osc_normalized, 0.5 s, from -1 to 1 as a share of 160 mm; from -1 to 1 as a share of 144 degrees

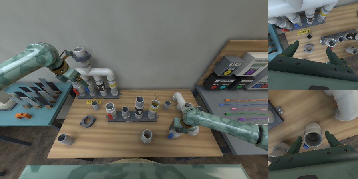R 315 -283 814, 0 1 -100, -21 -98 -1, 79. L 494 310 1068, 24 -12 -96, -43 -90 1, 94. Base. Head 0 50. Camera 117 0 1457, 64 0 -77, 0 -100 0

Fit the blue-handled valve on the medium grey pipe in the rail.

[-0.002, 0.000, -0.008, 0.000, -0.001, 0.000, 0.24, 0.000, 0.000, 0.000, 0.000, 0.000, 0.000, -0.71, 0.000, 0.000, 0.000, 0.000, 0.000]
